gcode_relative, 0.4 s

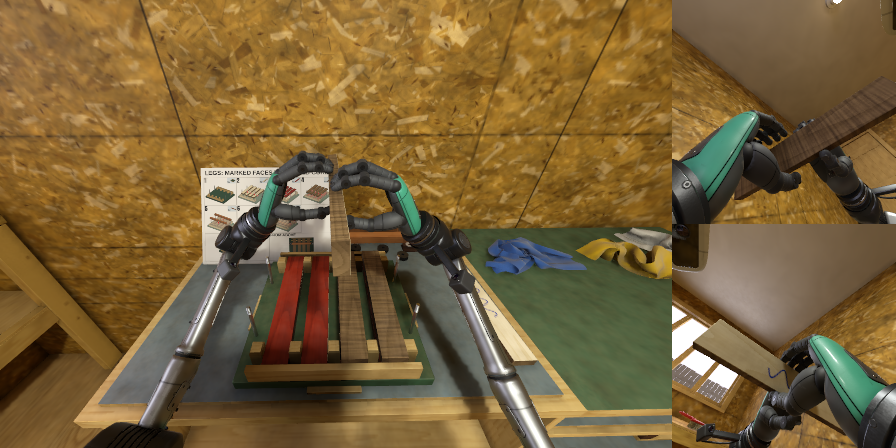R 440 -7 724, -3 100 0, -2 0 100, 42, tips 15 17 124, 21 73 125, 4 74 125, -12 74 121, -28 69 109. L 491 14 722, 3 -100 9, 2 -9 -100, 60, tips 15 -9 124, 21 -84 126, 4 -85 126, -13 -85 122, -28 -87 109. Base. Head 0 26. Camera 135 0 871, 85 0 -52, 0 -100 0

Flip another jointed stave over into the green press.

T1 G91 G1 X0.0 Y0.0 Z0.0 A0.0 B0.0 C0.0 S26.8
T2 G91 G1 X-0.3 Y-1.1 Z0.0 A0.0 B0.0 C0.0 S55.8
T2 M100 (thumb) -0.1 -4.3 0.0
T2 M100 (index) 0.0 2.2 0.0
T2 M100 (middle) 0.0 3.2 0.0
T2 M100 (ring) 0.0 3.2 0.0
T2 M100 (little) -0.1 2.0 0.0
